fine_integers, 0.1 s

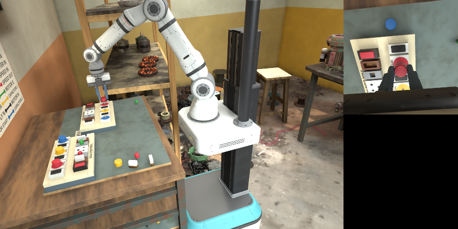R 533 -210 103, -1 0 -100, -100 2 1, 26. Base. Camera 485 962 566, -23 -85 -47, -95 30 -7
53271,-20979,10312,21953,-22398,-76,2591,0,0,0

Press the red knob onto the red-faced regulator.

53319,-20842,9490,21952,-22400,-79,1659,17,0,0
